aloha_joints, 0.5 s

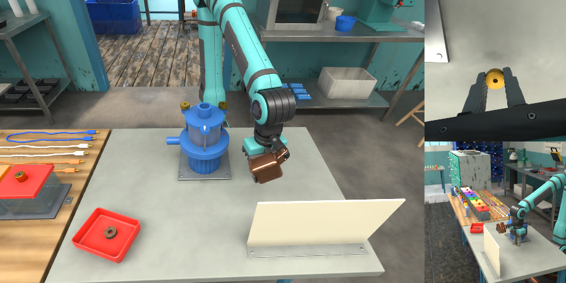R joints -16 -15 128 0 67 0, 461 112 52, 0 0 -100, -27 96 0, 24. Camera 927 -60 582, -75 4 -66, 4 100 2
[-0.272, -0.262, 2.227, 0.003, 1.173, 0.002, 0.22]

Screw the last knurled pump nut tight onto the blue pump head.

[-0.212, -0.318, 2.015, 0.004, 1.445, -1.184, 0.14]
